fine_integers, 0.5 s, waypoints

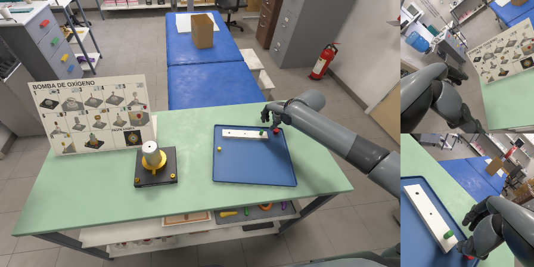R 625 -372 89, 0 0 -100, 98 18 0, 30, tips 17 23 123, 26 70 125, 6 70 125, -13 40 67. L 358 421 456, -1 0 -100, -95 -30 1, 96, tips 17 13 122, 29 -106 123, 6 -107 125, -18 -107 121. Base. Head -8 50. Camera 126 -11 678, 63 -9 -77, -14 -99 0
62470,-37175,8933,20051,24171,39,3013,1692,2344,12325,2565,7043,12485,560,6972,12466,-1309,4014,6715,35843,42146,45574,25300,-18544,-88,9600,1686,1266,12195,2906,-10599,12348,560,-10691,12459,-1799,-10702,12099,0,0,0,-1375,8787

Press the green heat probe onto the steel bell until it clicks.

62322,-36284,7440,20068,24113,-20,3029,1699,2316,12296,2574,7035,12488,560,6991,12472,-1310,4016,6742,35834,42194,45563,25298,-18542,-90,9600,1683,1263,12196,2906,-10598,12349,560,-10690,12459,-1799,-10702,12099,-1,0,3,-1363,8783
